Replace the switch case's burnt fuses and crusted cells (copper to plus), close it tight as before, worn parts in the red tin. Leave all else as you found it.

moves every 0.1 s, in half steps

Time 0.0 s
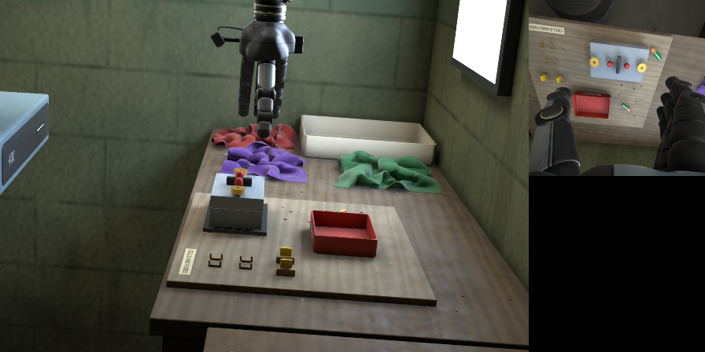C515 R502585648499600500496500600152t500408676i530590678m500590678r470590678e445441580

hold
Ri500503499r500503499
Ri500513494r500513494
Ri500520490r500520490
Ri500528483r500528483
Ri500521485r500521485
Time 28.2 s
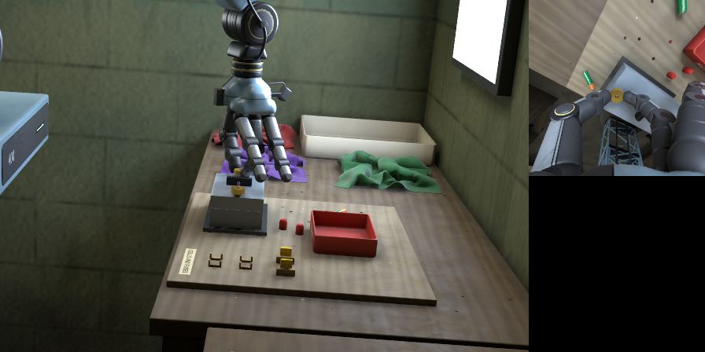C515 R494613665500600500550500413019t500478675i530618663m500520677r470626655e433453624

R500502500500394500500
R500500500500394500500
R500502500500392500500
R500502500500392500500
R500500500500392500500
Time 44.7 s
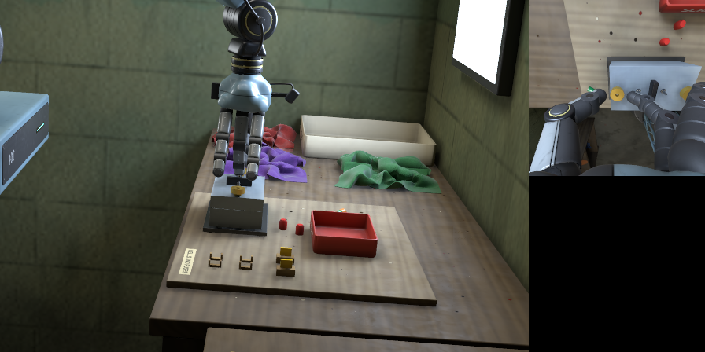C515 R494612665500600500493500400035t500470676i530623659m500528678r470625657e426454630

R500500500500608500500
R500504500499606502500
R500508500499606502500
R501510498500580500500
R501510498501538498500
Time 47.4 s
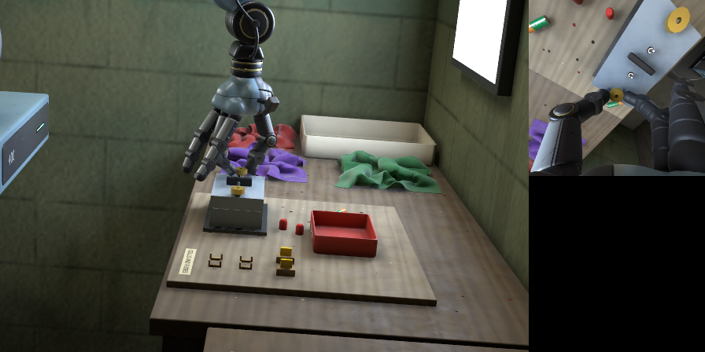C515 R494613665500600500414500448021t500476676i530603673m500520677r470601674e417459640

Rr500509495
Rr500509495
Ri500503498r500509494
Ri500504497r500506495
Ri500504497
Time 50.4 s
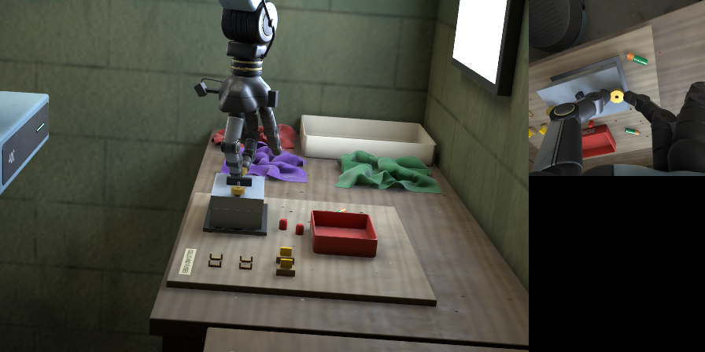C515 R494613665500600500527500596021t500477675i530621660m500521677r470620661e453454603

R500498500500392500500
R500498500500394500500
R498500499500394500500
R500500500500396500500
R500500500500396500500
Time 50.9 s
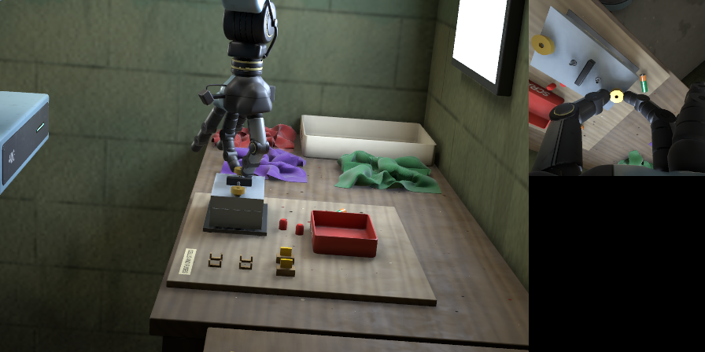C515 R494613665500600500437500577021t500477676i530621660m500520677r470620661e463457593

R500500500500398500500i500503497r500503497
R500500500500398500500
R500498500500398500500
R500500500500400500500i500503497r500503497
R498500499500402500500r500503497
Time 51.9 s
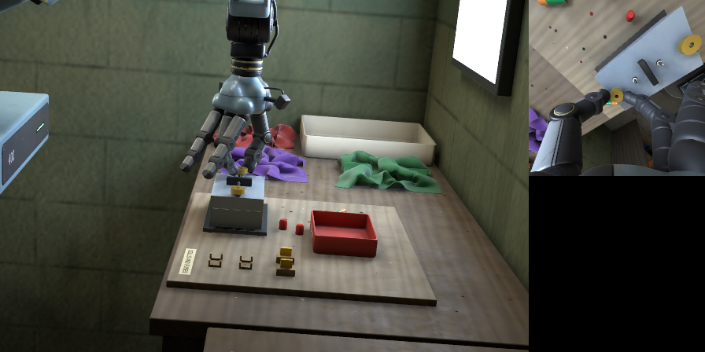C515 R494612665500600500433501426021t500477676i530619662m500520677r470617664e481471575

R499500502500462500500
hold
hold
hold
R498498499t500502499i500502499m500496499r500502499
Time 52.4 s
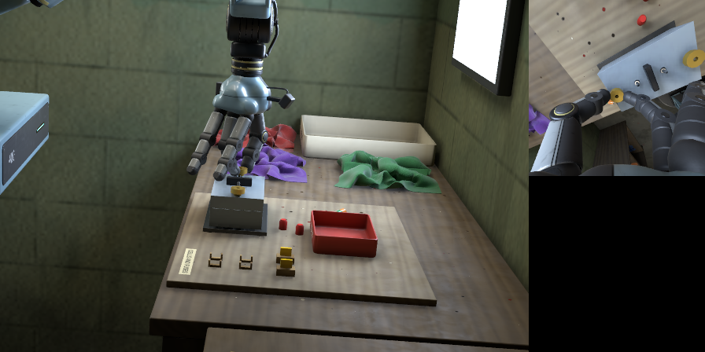C515 R494613665500600500446500416021t500477676i530619662m500521677r470617664e483473573

R498496499500508500500t500499500i500501500m500499500r500501500
R498494499500538500500m500501500
R500494500500574500500
R500494500500594500500t500499500m500502500
R500496500499598502500t500498500
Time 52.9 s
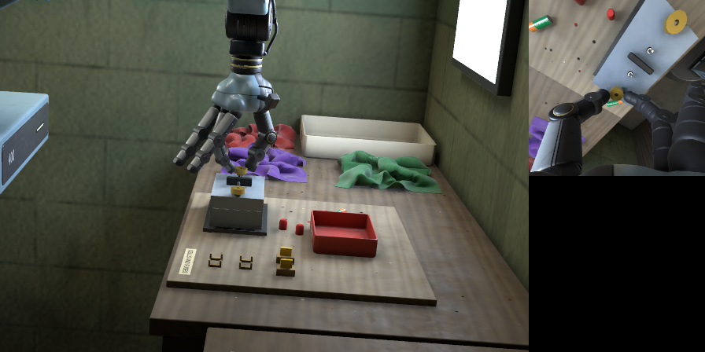C515 R493611665500600500411500455024t500475676i530619662m500522678r470617664e478467578

R501498498499598502500t500495500m500505500
R501498498500598500500t500494500i500503497r500505496
R500500500500600500500t500496500i500505496m500504500r500506495
R500498500500600500500r500506495
R500500500502600501500r500504496
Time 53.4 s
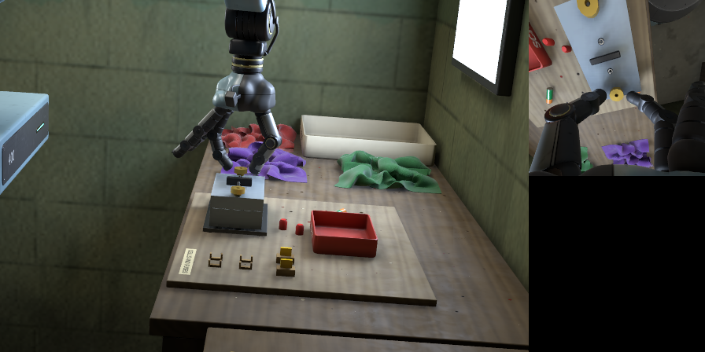C515 R494611665500600500409500542034t500470676i530621661m500527678r470622659e469460587

R498498499500602500500i500505496r500503497
R498500499500604500500m500501500
R500498500500604500500r500505496
R500500500502604501500
R500498500500604500500r500503497
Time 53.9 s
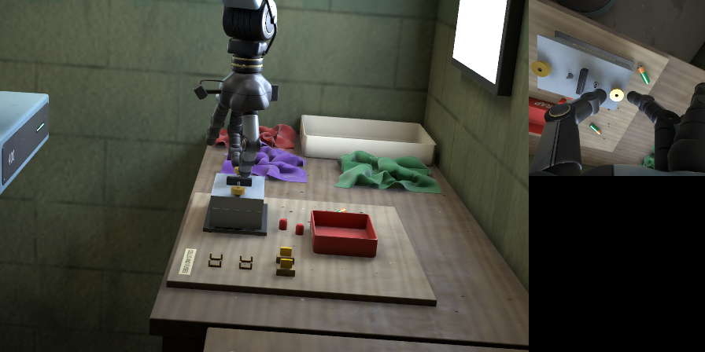C515 R494611665500600501480499598035t500470676i530625657m500528678r470625657e459455596

R500500500500606500500
R500500500500608500500
R501498498502608501500
R500500500502606501500
R498500499499606502500
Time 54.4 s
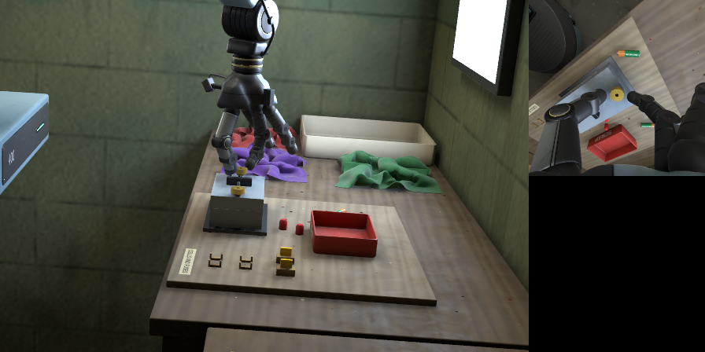C515 R494612665500600500570500571035t500470676i530625657m500528678r470625657e449452606

R498500499499608502500
R500498500500608500500
R500500500500608500500
R499500502500606500500
R500500500500606500500
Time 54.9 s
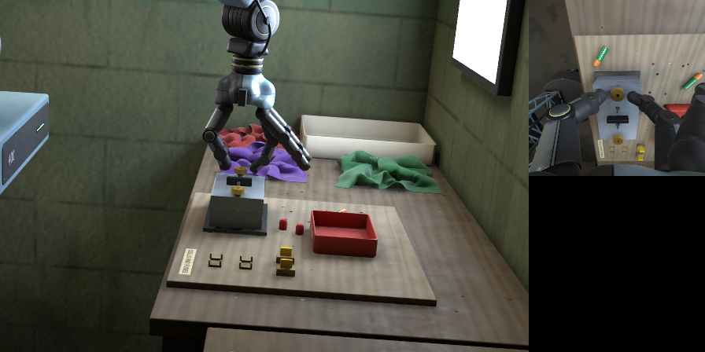C515 R494611665500600500598500482035t500470676i530625657m500528678r470625657e440452615

R500500500500606500500
R498500499500608500500
R500500500500608500500
R500500500500608500500
R500500500500606500500
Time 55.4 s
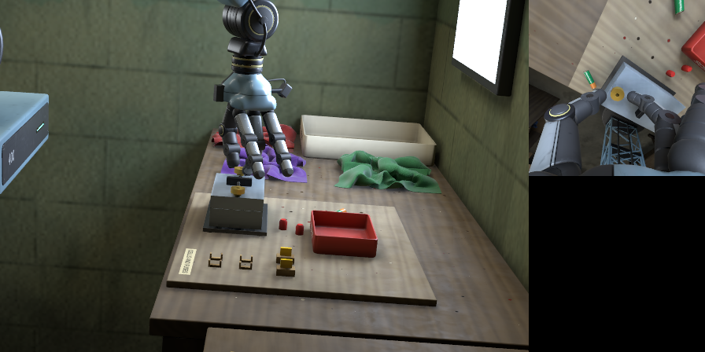C515 R494611665500600500540500408035t500470676i530625657m500528678r470625657e431453625

R500500500500606500500e469508531
R498500499500606500500
R501500498500608500500
R500500500500608500500
R500504500499608502500
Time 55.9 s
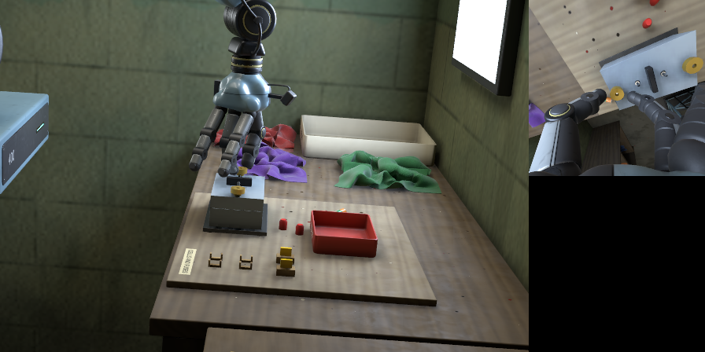C515 R493611665500600500446500416035t500470676i530625657m500528678r470625657e422455634

R501508498499606502500
R500510500500580500500
R500510500501538498500
R501506498
hold
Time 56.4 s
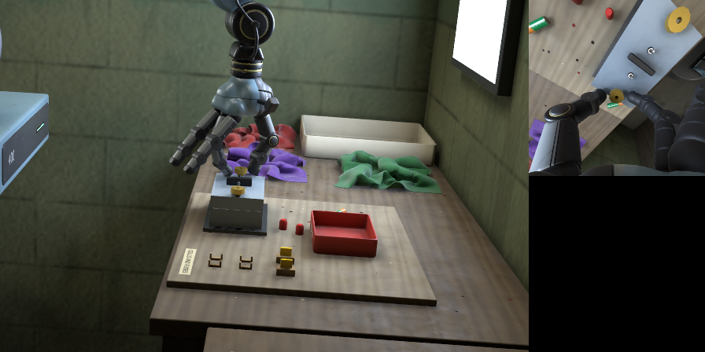C515 R494613665500600500414500449035t500470676i530625657m500528678r470625657e418459640

hold
Rm500501501
R501498498t500504500m500497501
R501494498t500507500m500494500
R501496498t500510500m500491500
Rt500505500m500495500
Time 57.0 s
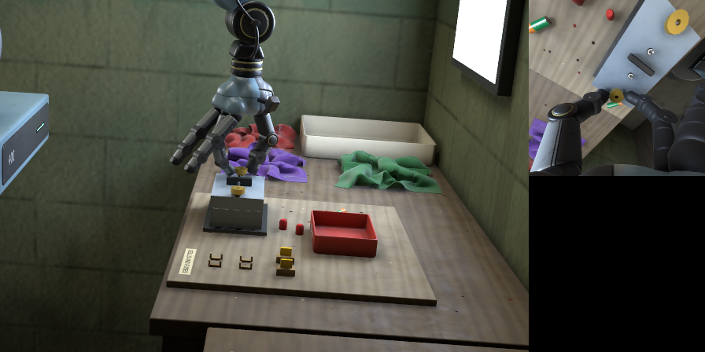C515 R494613665500600500415501448025t500475676i530625657m500523678r470625657e418459640

Rt500499500m500495500
Rt500503499i500499501m500495499r500499501
Rt500509497i500495504m500487495r500494505
R500502500t500515495i500493506m500481492r500493506
Rt500516494i500493506m500479491r500492506
Ri500492506r500492506
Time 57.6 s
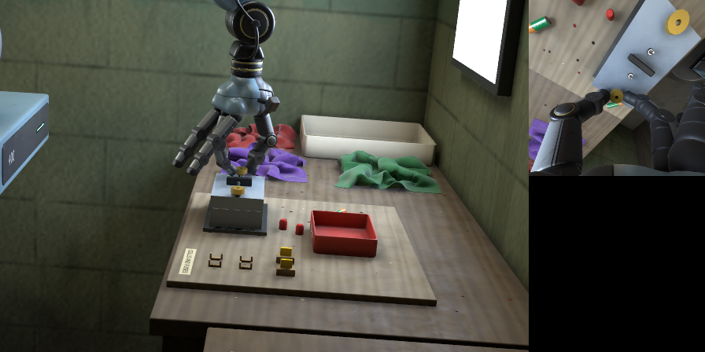C515 R494613665500600500415501448020t500477676i530619662m500520678r470618662e418459640

Ri500506495r500507494
Ri500506495r500508494
Ri500507494r500508493
Ri500504497r500504496
Ri500504496r500503497
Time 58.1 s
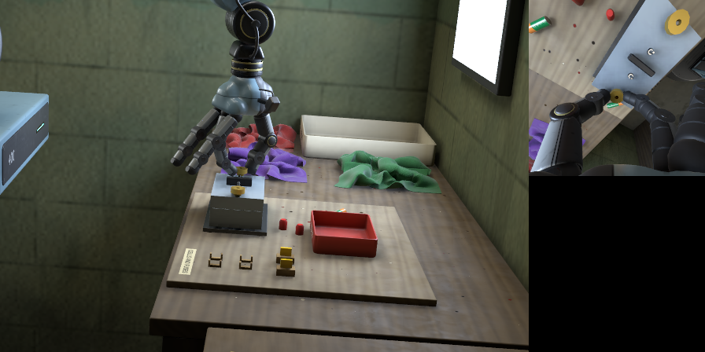C515 R494613665500600500415500448019t500477675i530624658m500520678r470624658e418459640

hold
hold
hold
hold
hold
R499500497500460500500
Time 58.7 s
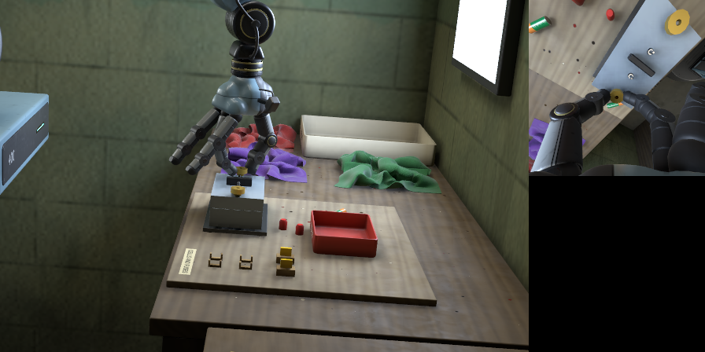C515 R494613665500600500416500446019t500477675i530622659m500520677r470626655e418459640

R499500497500418500500
R501498498500396500500
R501498498500394500500
R500498500500392500500
R501498498501392498500
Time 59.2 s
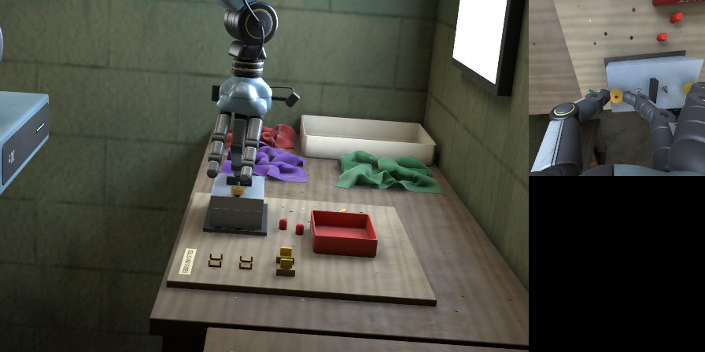C515 R494613665500600500484500401019t500477675i530622659m500519677r470626655e426455631

R500498500501392498500
R500498500500392500500
R500498500500392500500
R499498497500392500500
R499498497501392498500
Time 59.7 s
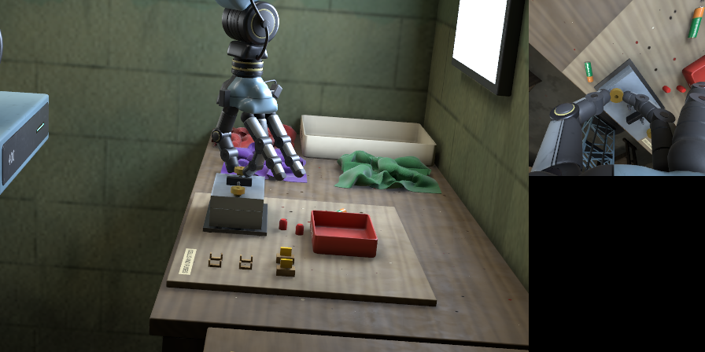C515 R494613665500600500579500439019t500478675i530622659m500519677r470626655e436453621

R500498500500392500500
R500498500500394500500
R498498499500394500500
R499498497500392500500
R499498497500392500500
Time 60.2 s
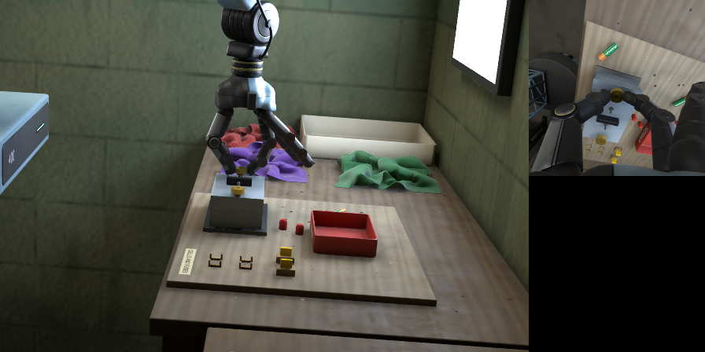C515 R494613665500600500595500532019t500478675i530622659m500520678r470626655e444452612

R501498498500392500500
R499498497500392500500
R499498497500394500500
R499498497500394500500
R499498497500392500500
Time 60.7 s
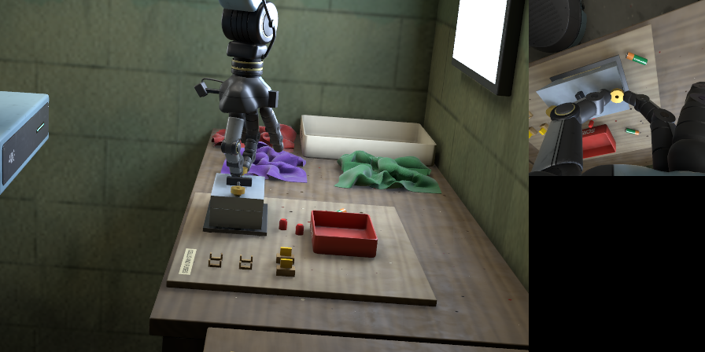C515 R494613665500600500527499596019t500478675i530622659m500520678r470626655e454454603

R499498497498392499500
R499498497498394499500
R499498497500394500500
R499498497500396500500
R499498497498396499500
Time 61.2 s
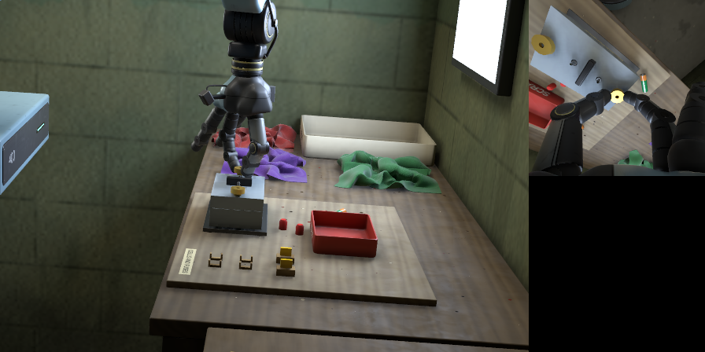C515 R494613665500600501444500583019t500479675i530622659m500520678r470626655e463457593

R499498497498398499500
R499498497498398499500
R499498497500398500500
R499500497500400500500
R501502498500402500500
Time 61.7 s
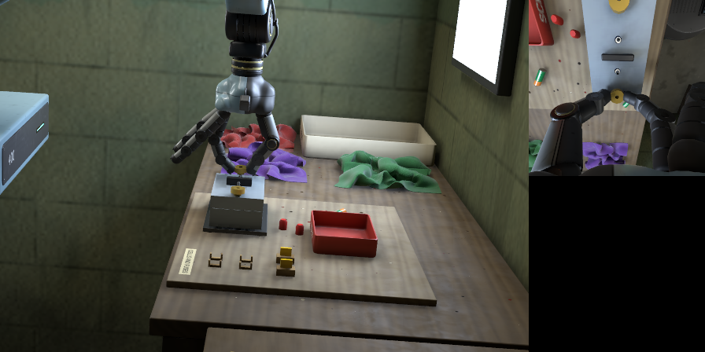C515 R494612665500600501400500496018t500478675i530622659m500520678r470626655e473463583

R500502500498402499500
R498500499498402499500
R499500497500402500500e539538463
R499500497500404500500
R501498498500426500500
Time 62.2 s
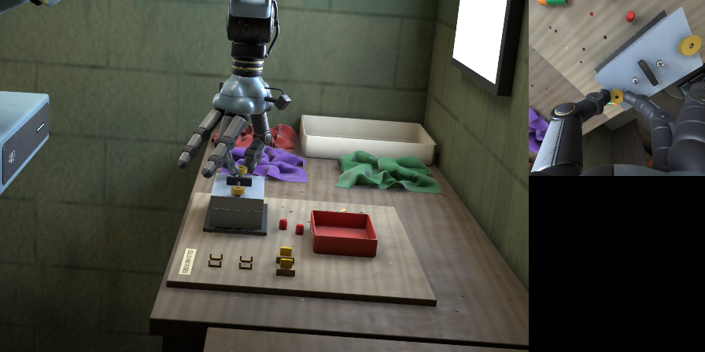C515 R494612665500600500439500421018t500478675i530622659m500520678r470626655e482472574

R499496497500462500500
R499494497
R498490499
R498490499
hold
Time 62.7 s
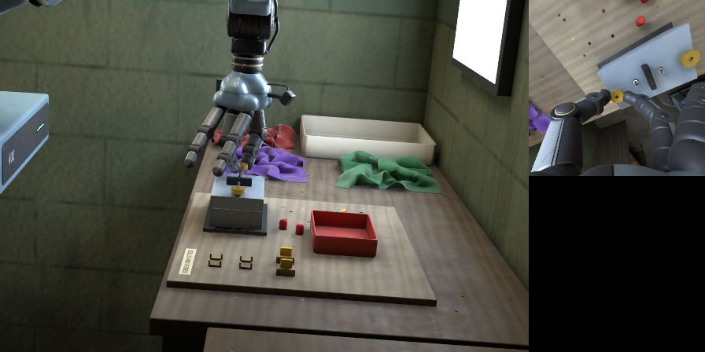C515 R494611665500600501446501416018t500478675i530622659m500520678r470626655e483472572

R500498500
hold
hold
R500492500
R500484500500504500500
R500478500500526500500
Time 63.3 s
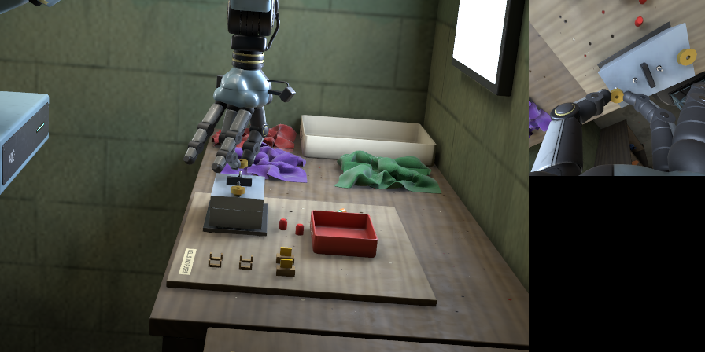C515 R494609665500600501444500417018t500478675i530622659m500520678r470626655e482472572

R502476501500552500500
R506474506500576500500
R509472512500592500500
R513474517499600502500
R515478523499602502500
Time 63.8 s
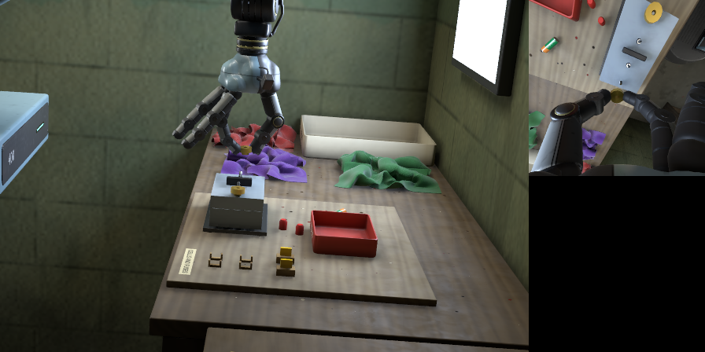C515 R496602668500600500402500479018t500478675i530622659m500520678r470626655e474463578

R521486525500600500500e472484541
R522492527500600500500
R523500525500600500500
R522506527500602500500
R519514524501600498500
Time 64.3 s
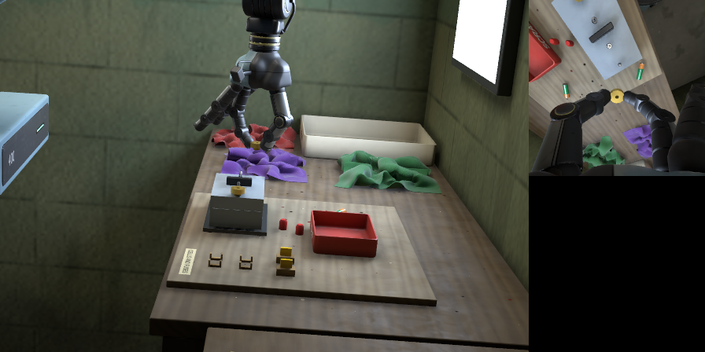C515 R502602674500600500424500565018t500478675i530622659m500520678r470626655e467460590

R514520520501598498500
R512524515502598501500
R510528512502600501500
R510532508500600500500
R505534508500600500500
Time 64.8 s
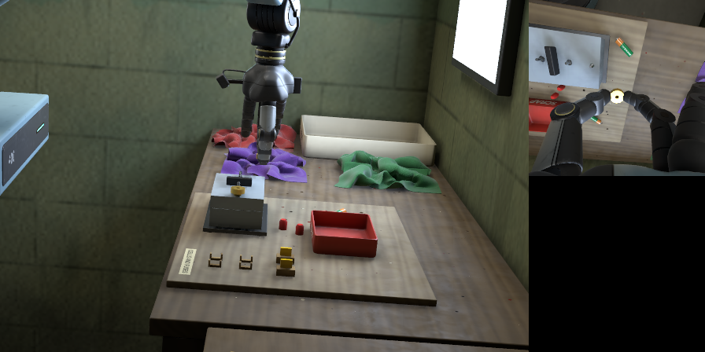C515 R505609678500600500503500600018t500478675i530622659m500520678r470626655e463461603

R504534506500602500500
R503534503501602498500
R501534503501600498500
R501534504502602501500
R501534503502604501500
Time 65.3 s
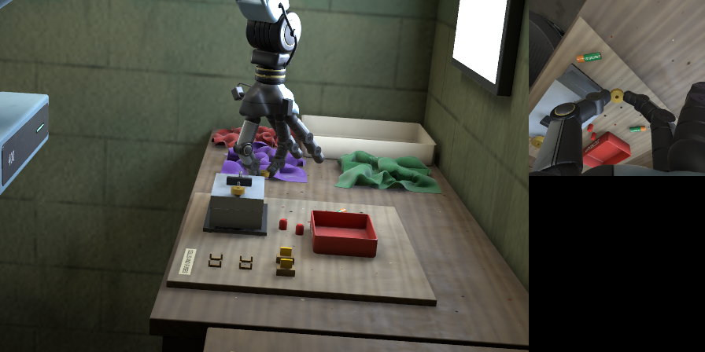C515 R505619679500600500582500557018t500478675i530622659m500520678r470626655e457464616

R502534501500602500500
R500532500500592500500
R500530500500574500500
R500530500501542498500
R500530500501514498500
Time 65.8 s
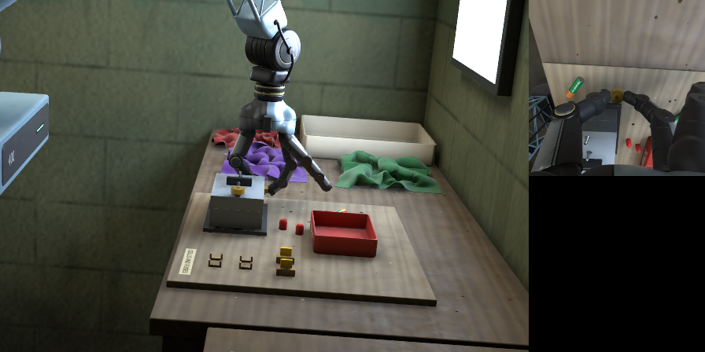C515 R505626679500600500600500498018t500478675i530622659m500520678r470626655e453468626

R500524500
R501516498
R498508499
R498506499500500500500
hold
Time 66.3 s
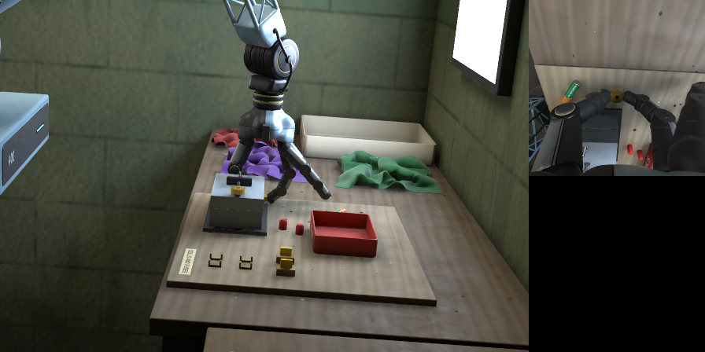C515 R505631679500600500600500498018t500478675i530622659m500520678r470626655e454470628

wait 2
R500500500t500509497i500502498m500486495
Rt500502499i500501499m500497499
Rt500499500i500501500m500501500
hold
Rt500499500
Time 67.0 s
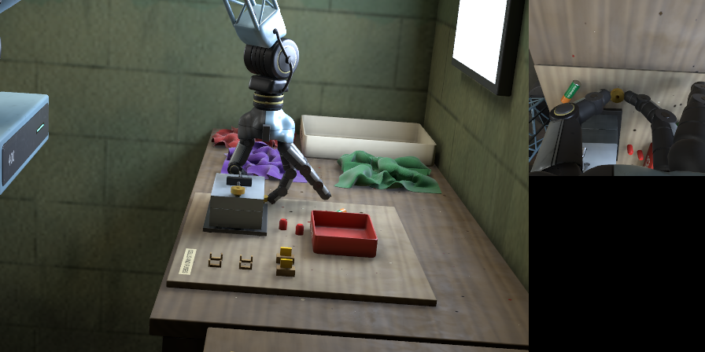C515 R505631679500600500600500498022t500477675i530621660m500522678r470626655e454470628

Rt500499500i500500501m500500499
Rt500496500i500498502m500503500
Rt500492500i500501499m500506500r500499501
Rt500491500i500502498m500506500
Rt500492500m500503500r500499501
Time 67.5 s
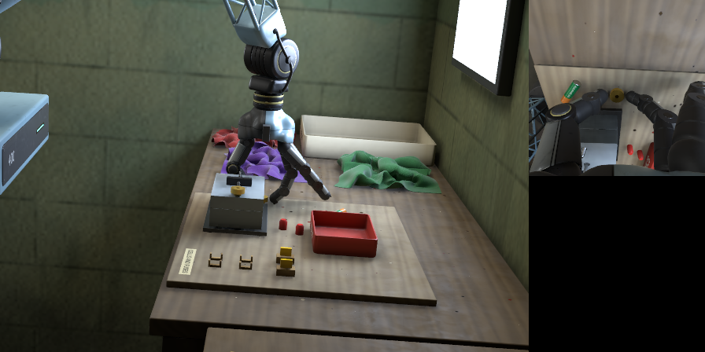C515 R505631679500600500600500498033t500471675i530620661m500527678r470626656e454470628

Ri500505496m500501500r500499501
R500496500t500498500i500505496
R500490500t500501500i500503497
R501482498t500503500
R501472498500510500500i500502498
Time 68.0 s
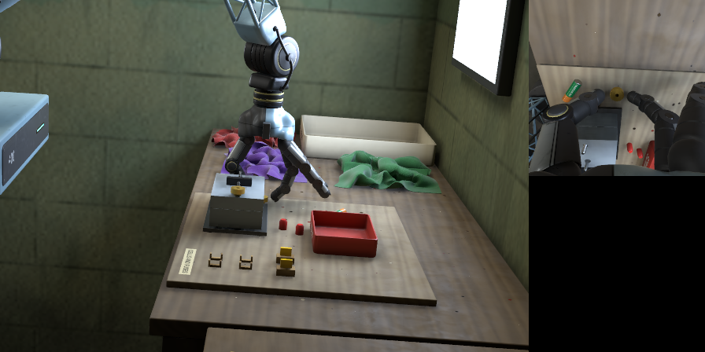C515 R505629679500600500600500498037t500468675i530622659m500528678r470625656e453469627

R499458497500536500500
R496444492500564500500
R493432478499588502500
R493426468501604503500
R488434451502612501500
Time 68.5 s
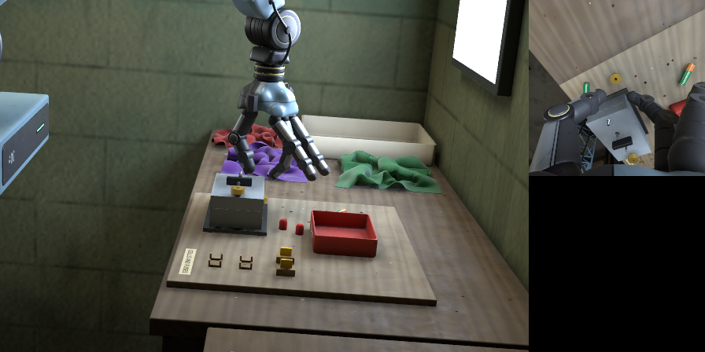C515 R504614675500600501581500441035t500470675i530623659m500528678r470625657e442460626

R481446434500614500500
R477464422499614502500
R478478415499614502500
R478490409499616502500
R478496407499618502500
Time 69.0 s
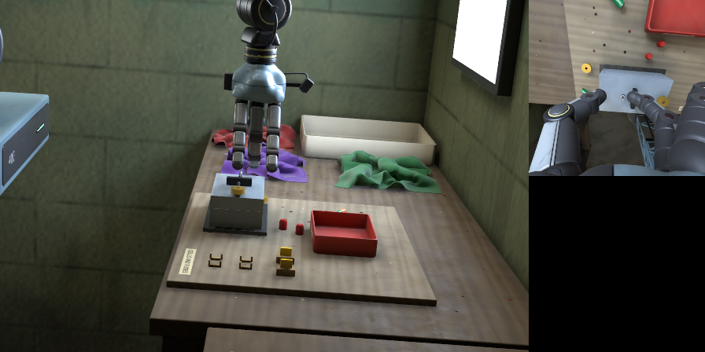C515 R499605656501600501490501401035t500470675i530623659m500528678r470625657e427450623

R477502405499620502500
R477504406499620502500
R477504422497602501500
R484506439497580501500
R491506461497552501500
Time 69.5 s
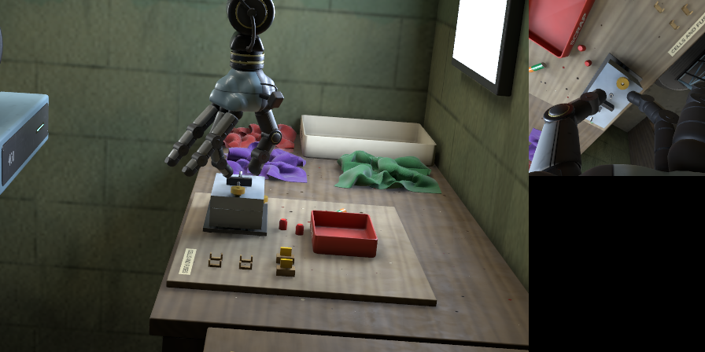C515 R493606634501600501413501451035t500470675i530623659m500528678r470625657e420447623

R496506477499528502500
R497504490499510502500
hold
R500500500498500499500
R500500500
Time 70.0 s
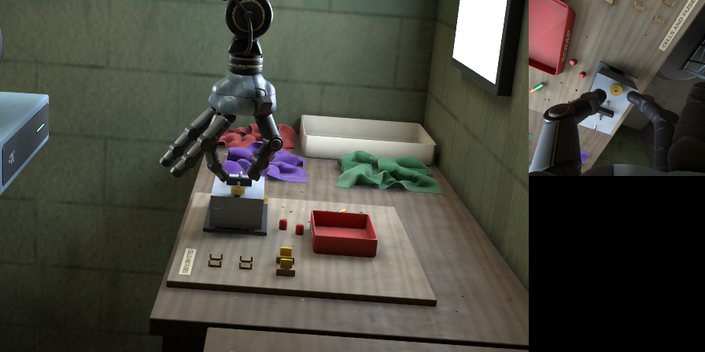C515 R493607631500600500407500464035t500470675i530623659m500528678r470625657e419448624

R500500500500500500500
hold
hold
hold
R499522502
